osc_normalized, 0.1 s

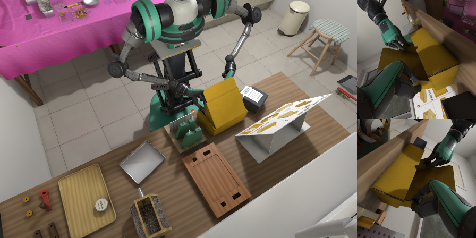R 460 -81 917, 97 -9 -22, 10 99 6, 0, tips 15 36 124, 23 49 125, 6 53 123, -10 43 56, -22 42 51. L 458 123 915, 97 5 -23, -7 100 -7, 0, tips 14 -36 124, 23 -49 125, 6 -54 123, -10 -43 56, -22 -42 51. Base. Camera 970 -570 1883, -46 29 -84, 49 87 3

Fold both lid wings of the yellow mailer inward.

[0.022, -0.009, 0.044, -0.022, 0.082, 0.021, 1.00, 0.000, 0.000, 0.000, -0.001, -0.003, -0.006, 0.000, 0.000, 0.000, 0.000, 0.000, 0.000, 0.000, 0.000, 0.000, 0.022, 0.005, 0.046, 0.015, 0.079, -0.023, 1.00, 0.000, 0.000, 0.000, 0.000, 0.000, 0.000, 0.000, 0.000, 0.000, 0.000, 0.000, 0.000, 0.000, 0.000, 0.000, 0.000, 0.000, 0.000]
